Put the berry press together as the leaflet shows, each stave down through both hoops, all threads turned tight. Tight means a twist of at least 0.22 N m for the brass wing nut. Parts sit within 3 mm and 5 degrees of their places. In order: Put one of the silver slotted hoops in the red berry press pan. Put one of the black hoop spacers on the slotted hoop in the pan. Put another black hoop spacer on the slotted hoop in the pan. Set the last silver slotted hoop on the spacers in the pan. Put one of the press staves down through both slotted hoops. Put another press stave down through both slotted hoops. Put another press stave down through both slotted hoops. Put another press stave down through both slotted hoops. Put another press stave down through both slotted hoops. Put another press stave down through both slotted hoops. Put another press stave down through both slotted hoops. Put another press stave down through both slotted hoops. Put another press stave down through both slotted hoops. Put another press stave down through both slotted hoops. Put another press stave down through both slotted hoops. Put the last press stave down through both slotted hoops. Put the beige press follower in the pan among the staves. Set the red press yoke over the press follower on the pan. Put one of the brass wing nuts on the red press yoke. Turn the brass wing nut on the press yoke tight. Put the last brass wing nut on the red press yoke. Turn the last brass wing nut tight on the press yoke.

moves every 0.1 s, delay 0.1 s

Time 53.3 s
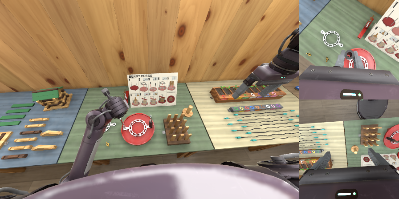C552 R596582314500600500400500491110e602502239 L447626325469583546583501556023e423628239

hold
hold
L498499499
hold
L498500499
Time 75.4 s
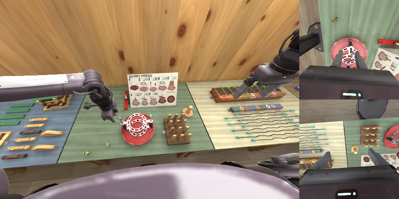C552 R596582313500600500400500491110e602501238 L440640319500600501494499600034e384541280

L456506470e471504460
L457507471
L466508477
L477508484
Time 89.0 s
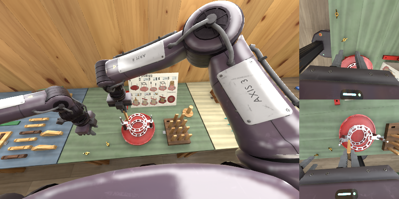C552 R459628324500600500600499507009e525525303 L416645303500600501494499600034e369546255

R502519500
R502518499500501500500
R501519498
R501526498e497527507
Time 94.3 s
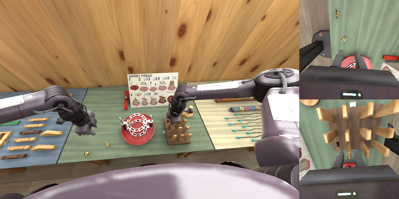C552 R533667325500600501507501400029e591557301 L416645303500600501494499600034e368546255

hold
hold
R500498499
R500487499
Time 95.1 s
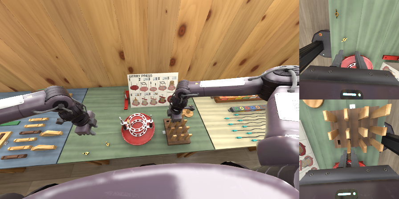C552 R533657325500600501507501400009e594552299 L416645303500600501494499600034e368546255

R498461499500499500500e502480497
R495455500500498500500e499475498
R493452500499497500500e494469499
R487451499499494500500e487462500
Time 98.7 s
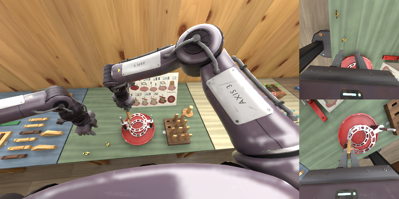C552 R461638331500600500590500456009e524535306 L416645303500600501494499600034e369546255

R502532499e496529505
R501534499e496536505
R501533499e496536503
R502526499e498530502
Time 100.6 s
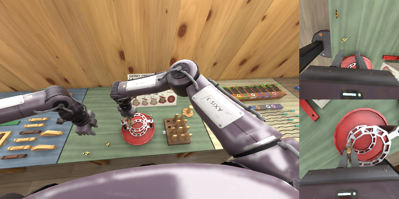C552 R461661331500600500590500455009e522555308 L416645303500600501494499600034e369546255

hold
hold
R501496499
R501487499
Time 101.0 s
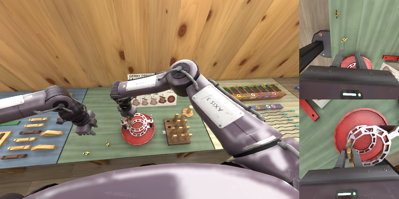C552 R461661331500600500590500455021e522555308 L416645303500600501494499600034e369546255

R505477498500501500500
R512469496500504500500
R521466494500508500500
R534468491500513500500
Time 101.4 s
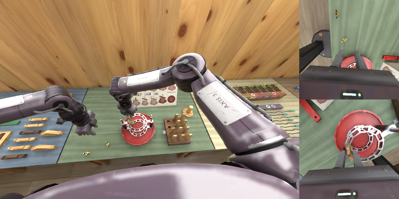C552 R464650330500600500588500452021e530547310 L416645303500600501494499600034e369546255

R544474488500517500500
R550481487499519500500e551489505
R552487487499520500500e550492501
R552492487500521500500e550497498
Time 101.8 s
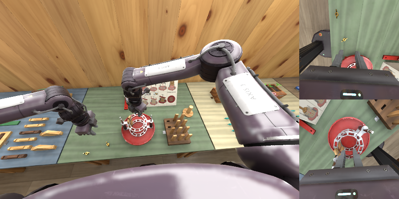C552 R482640326500600500572500431021e553542312 L416645303500600501494499600034e368546255

R552495486499521499508e549501495
R552497486499521499500e549501491
R552500486500521500500e548503487
R553504486500521500500e548504483
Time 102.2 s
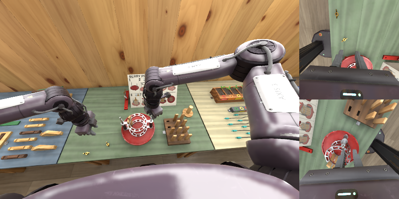C552 R502638321500600500550500413021e570542309 L416645303500600501494499600034e368546255

R552509487499520500500e547508480
R550516488499519500500e543511478
R544523489500517499500
R533532491500513499500
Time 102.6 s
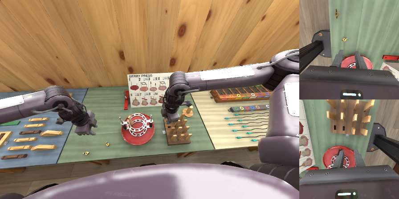C552 R526643315499600500517500402029e594546298 L416645303500600501494499600034e368546255

R521535493500508500500
R510529497500504500500
R503520499
R500509499
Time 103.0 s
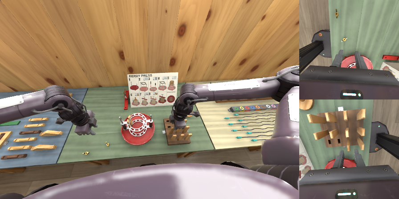C552 R534657313500600500507500400029e597553296 L416645303500600501494499600034e368546255

hold
hold
hold
hold
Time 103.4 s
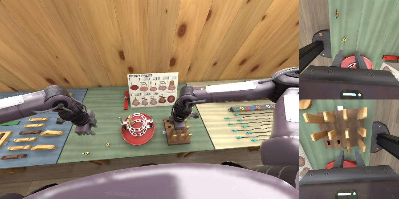C552 R534658312500600500507500400029e597553296 L416645303500600501494499600034e368546255

hold
R499500499
R499500499
hold
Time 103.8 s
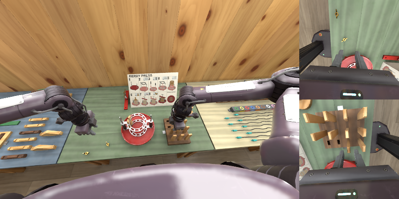C552 R534658312500600500507500400029e597553297 L416645303500600501494499600034e368546255

hold
R501508500
R501517500e494506505
R501520500
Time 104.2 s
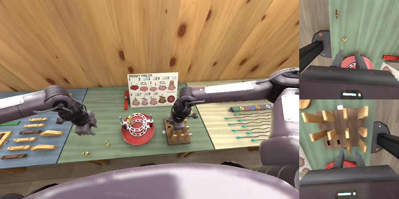C552 R534661313500600500507500400029e596554297 L416645303500600501494499600034e368546255

R501517500501500500471
R501510499
hold
R500499498500500500500
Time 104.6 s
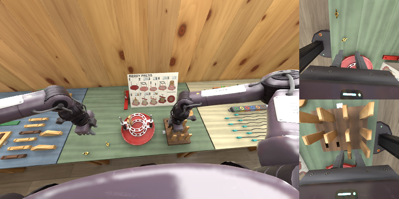C552 R534667313500600500507500400028e595557298 L416645303500600501494499600034e368546255

hold
hold
R501497500
R501487499
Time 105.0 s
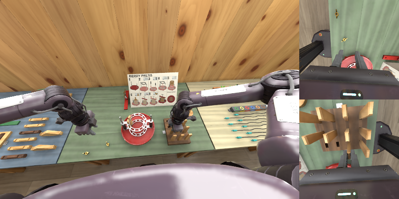C552 R534666313500600500507500400009e594557298 L416645303500600501494499600034e368546255

R500475499
R501470499500498500500
R500471499500495500500
R498470499500487500500e499483499
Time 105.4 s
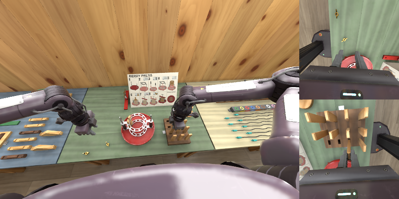C552 R534655313500600500511500401009e597551296 L416645303500600501494499600034e368546255

R494466499500479500500e495479501
R488465499500474500500
R483467500500472500500
R477470500500471500500
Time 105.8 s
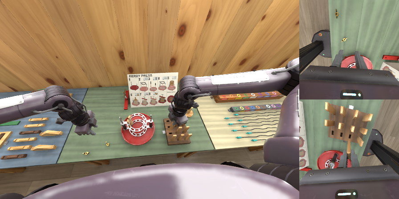C552 R530642313500600500541501409009e596545296 L416645303500600501494499600034e368546255

R472473500500470500500
R468478500500470500500e469480514
R464481501500470500500e461474514
R461484501500471500500e459475512
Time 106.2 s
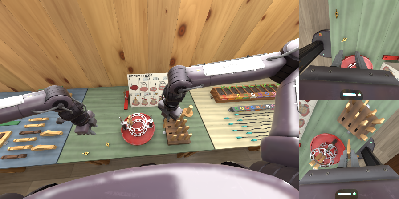C552 R517631314500600500577500436009e586537301 L416645303500600501494499600034e368546255

R460487500500472500500
R464490500500475501500
R468492501500479501500
R471494500500481501500
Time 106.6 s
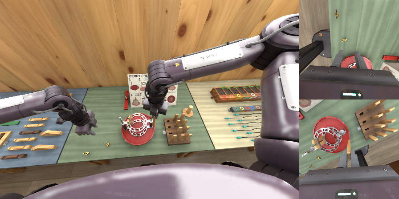C552 R500626315500600500596500472009e570529306 L416645303500600501494499600034e368546255

R470495500500481501500
R463495501500477500500
R456494501501473500500
R453494501501471501500e452492496
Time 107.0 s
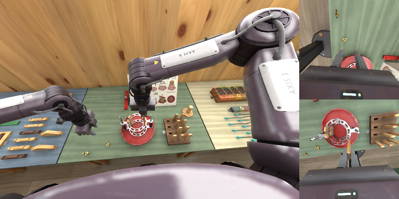C552 R484624316500600499600500505009e555527308 L416645303500600501494499600034e368546255

R454494500500471501500
R460496500500473501500
R468499501501477501500
R481505501501484501500e477508498
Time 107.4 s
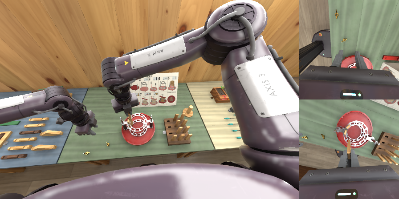C552 R466622316500600500589500545009e537524306 L416645303500600501494499600034e369546255

R492510499500492500500
R499508499500497500500
hold
hold
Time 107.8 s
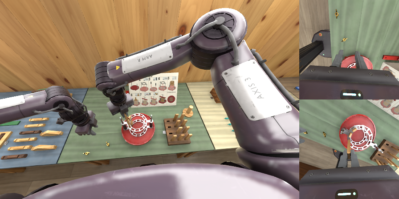C552 R461626317500600500583500555009e530527305 L416645303500600501494499600034e369546255

hold
R501499498
hold
hold
R502499498
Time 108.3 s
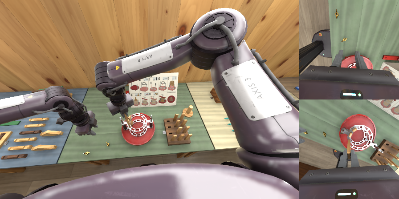C552 R461626317500600500583500555009e530527305 L416645303500600501494499600034e369546255

hold
hold
hold
R502510499
R502519500
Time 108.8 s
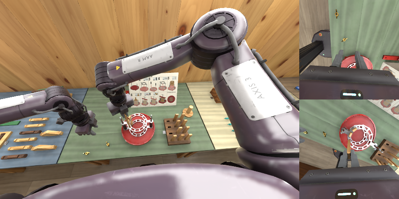C552 R461626316500600500583500555009e530527305 L416645303500600501494499600034e369546255

R502521500499499501500
R502519500
R502518499500500500500
R502520498
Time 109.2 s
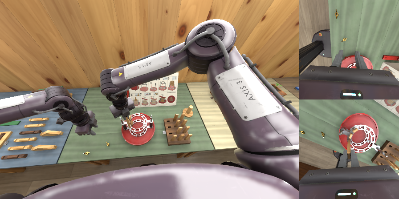C552 R461634317499600499583501556009e529532307 L416645303500600501494499600034e369546255

R501526498
R501532499
R502534499
R502533499
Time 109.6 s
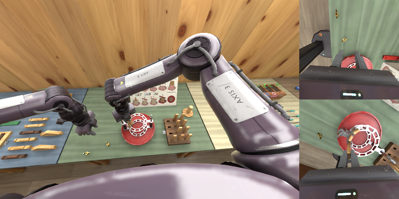C552 R461646317500600499583500556009e526539308 L416645303500600501494499600034e369546255

R501527499
R501520499e497520501
R502514499e500517502
R502510499e499512501
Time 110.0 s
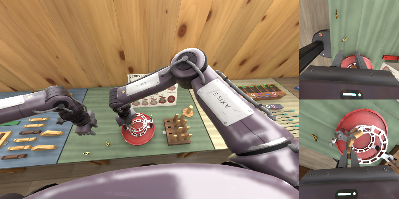C552 R462658317500600499583500556009e524548308 L416645303500600501494499600034e369546255

R501505499
hold
hold
R501500499500500501512
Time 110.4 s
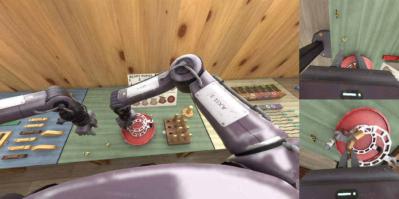C552 R462661317500600499583500556009e524551309 L416646303500600501494499600034e369546255

hold
hold
hold
hold
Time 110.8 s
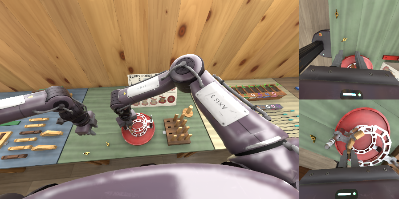C552 R462662317500600499583501556018e524551309 L416646303500600501494499600034e369546255

R501500499
R502498499
R502490499500502500500
R503481499500505500500
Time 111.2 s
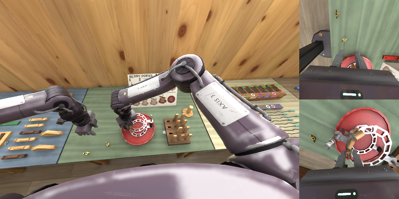C552 R462660317500600499584501555021e525551309 L416645303500600501494499600034e369546255

R508479497500512500500
R516483496500520500508
R527490494500526500500
R537496492500529500500
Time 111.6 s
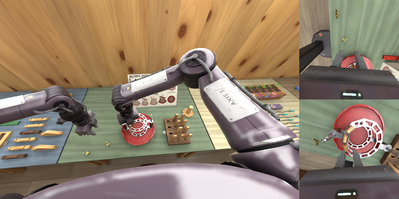C552 R466653316499600500594501535021e531548310 L416645303500600501494499600034e369546255

R542499490500530499500
R542500490500531499500
R541501490500531500500e539503502
R541500490500530500500
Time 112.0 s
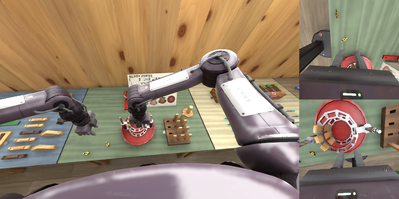C552 R486653311499600500599501484029e552550313 L416646303500600501494499600034e368546255

R541500490500530499500
R541501490500530499500
R542500490500530500500
R542500490500530500500
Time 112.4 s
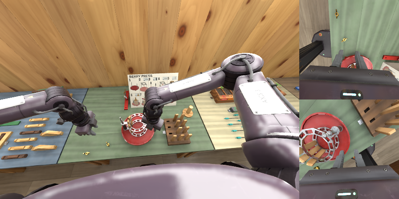C552 R501654308500600501584500446029e565552312 L416646303500600501494499600034e368546255

R542500490500530500500
R542501491500530500500e538501484
R541501491500530499500
R541500491499530499500
